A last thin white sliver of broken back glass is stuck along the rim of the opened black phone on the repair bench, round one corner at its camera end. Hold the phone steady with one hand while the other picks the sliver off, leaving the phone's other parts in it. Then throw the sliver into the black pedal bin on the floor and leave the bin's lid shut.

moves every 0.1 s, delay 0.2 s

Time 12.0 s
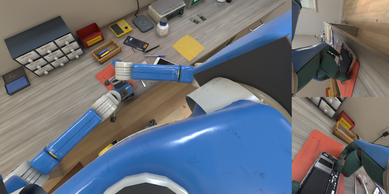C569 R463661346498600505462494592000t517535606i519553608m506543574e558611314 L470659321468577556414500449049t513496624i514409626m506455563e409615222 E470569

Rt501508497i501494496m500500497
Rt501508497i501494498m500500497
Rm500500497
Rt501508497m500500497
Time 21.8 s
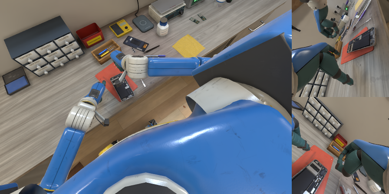C569 R466638342481596521441471576000t518539605i519551608m507544566e573603317 L444646310475591533475527407068t515510623i515397624m506456574e421620194 E470569

R502491497504494503500 L479495491501483490500
R502491496504494503500e510491502 L479495490500483490500e515501491
R503491497504495502500 L479495490500483489500e514501492
R502491497504495503500 L479494491500483489500e514502495
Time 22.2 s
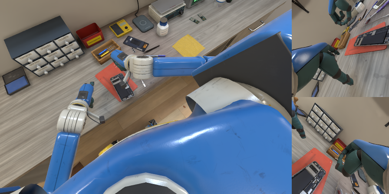C569 R466634341475594525436465569000t518539605i519551608m507544566e578601317 L435645306482594528503529404068t515510623i515397624m506456574e428621189 E470569

R502491496504494503500 L478495490500483490500
R502492497503495502500 L483495492500486492500
L491497495
hold
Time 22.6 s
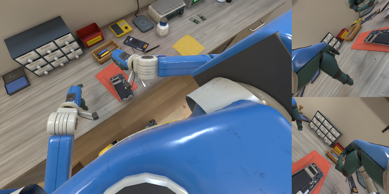C569 R467631340469591528433459561000t518539605i519551608m507544566e582598317 L427643302490596525529527408068t515510623i515397624m506456574e434622187 E470569

R500499499
hold
hold
hold
